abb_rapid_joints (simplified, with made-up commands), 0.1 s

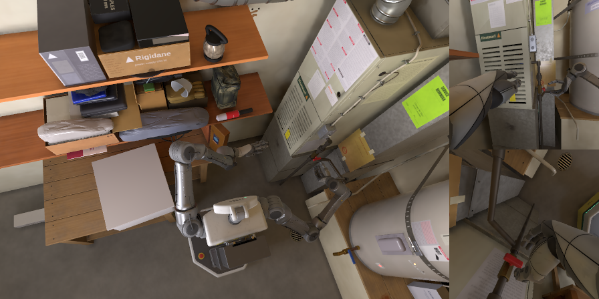R joints -33 38 74 104 -99 89 -38, 258 -705 846, 99 -7 -15, -16 0 -99, 51, tips 13 17 134, 24 85 135, 7 85 135, -12 86 131. L joints 128 24 -110 123 134 31 20, 381 -268 952, -38 -60 -71, -40 79 -46, 39, tips 30 -104 101, 28 -152 108, 4 -166 110, -19 -156 105. Torso joints 540. Camera -68 211 2460, 34 -18 -92, -27 -96 9
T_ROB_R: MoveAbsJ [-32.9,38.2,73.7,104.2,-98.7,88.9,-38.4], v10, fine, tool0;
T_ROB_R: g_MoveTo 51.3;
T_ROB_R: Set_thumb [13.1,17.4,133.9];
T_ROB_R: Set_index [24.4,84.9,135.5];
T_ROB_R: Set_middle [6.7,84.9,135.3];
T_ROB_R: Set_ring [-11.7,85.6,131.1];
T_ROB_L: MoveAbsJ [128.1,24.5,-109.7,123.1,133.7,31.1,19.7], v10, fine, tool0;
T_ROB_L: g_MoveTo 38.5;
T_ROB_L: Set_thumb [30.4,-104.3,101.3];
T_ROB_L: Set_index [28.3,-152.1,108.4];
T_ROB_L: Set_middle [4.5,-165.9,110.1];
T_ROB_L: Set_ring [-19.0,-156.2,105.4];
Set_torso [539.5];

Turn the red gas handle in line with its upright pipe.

T_ROB_R: MoveAbsJ [-31.1,39.5,71.4,103.7,-100.3,87.7,-36.9], v150, fine, tool0;
T_ROB_R: g_MoveTo 43.7;
T_ROB_R: Set_thumb [14.1,21.4,133.9];
T_ROB_R: Set_index [24.5,79.9,135.5];
T_ROB_R: Set_middle [6.7,79.9,135.4];
T_ROB_R: Set_ring [-11.7,80.6,131.1];
T_ROB_L: g_MoveTo 38.4;
T_ROB_L: Set_thumb [30.1,-104.3,101.3];
T_ROB_L: Set_index [29.1,-154.5,105.1];
T_ROB_L: Set_middle [4.6,-165.9,110.1];
T_ROB_L: Set_ring [-19.0,-156.3,105.4];
